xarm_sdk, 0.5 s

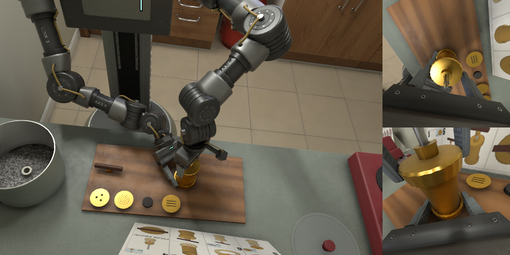R 566 249 26, 73 54 -43, 60 -80 0, 73. L 568 250 120, 0 0 -100, 78 -62 0, 73. Base. Camera 1007 140 980, -55 12 -82, 2 99 13
right.set_servo_cartesian([565.6, 249.1, 26.5, -179.8, -64.7, 36.4])
right.set_gripper_position(561)
left.set_servo_cartesian([567.6, 250.4, 120.2, 180.0, 0.0, 51.3])
left.set_gripper_position(563)
base.move(0.0, 0.0, 0.0)

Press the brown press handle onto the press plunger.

right.set_servo_cartesian([565.8, 249.0, 26.3, -180.1, -64.7, 37.9])
right.set_gripper_position(491)
left.set_servo_cartesian([567.9, 250.8, 136.7, 180.0, 0.1, 51.2])
left.set_gripper_position(663)
base.move(0.2, 0.0, 0.0)
